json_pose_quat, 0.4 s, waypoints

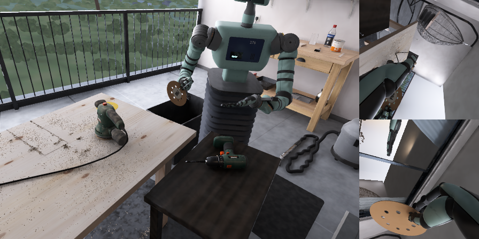R 364 -326 993, 91 -41 -5, 30 57 76, 0, tips 13 32 104, 21 39 105, 4 42 105. L 486 -96 1057, 4 -60 80, -49 68 54, 24, tips 46 -87 63, 23 -119 83, 3 -129 86. Camera 1412 -335 1434, -86 1 -51, -3 100 7
{"right": {"position": [0.364, -0.326, 0.993], "rotation": [0.671, 0.438, 0.579, 0.151], "gripper": 0.000, "thumb": [0.013, 0.032, 0.104], "index": [0.021, 0.039, 0.105], "middle": [0.004, 0.042, 0.105]}, "left": {"position": [0.486, -0.096, 1.057], "rotation": [0.915, 0.313, -0.061, 0.248], "gripper": 0.024, "thumb": [0.046, -0.087, 0.063], "index": [0.023, -0.119, 0.083], "middle": [0.003, -0.129, 0.086]}}

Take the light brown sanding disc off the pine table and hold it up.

{"right": {"position": [0.382, -0.267, 1.027], "rotation": [0.597, 0.507, 0.506, 0.361], "thumb": [0.017, 0.049, 0.097], "index": [0.016, 0.029, 0.100], "middle": [0.004, 0.036, 0.101]}, "left": {"position": [0.485, -0.121, 1.022], "rotation": [0.954, 0.239, 0.020, 0.181], "thumb": [0.046, -0.086, 0.063], "index": [0.023, -0.121, 0.080]}}
